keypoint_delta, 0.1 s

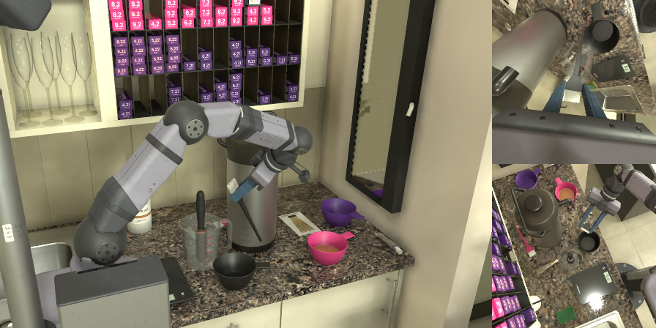R -7 624 1233, -52 74 44, -43 22 -88, 41. Camera 909, 1 40 92, 100 -2 0

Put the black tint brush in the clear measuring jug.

R473484498482466515474454541
